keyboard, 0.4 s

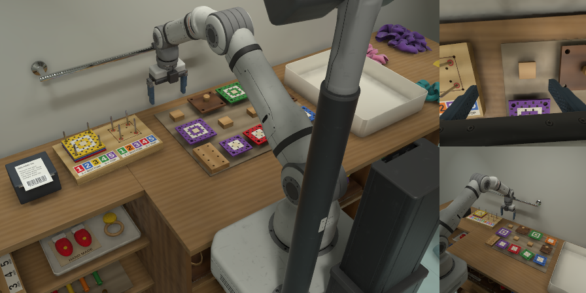R -157 872 1308, -4 100 6, 82 0 58, 110. Base. Camera 994, 1 64 77, 100 -2 0

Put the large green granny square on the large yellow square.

> d78 f1 w53
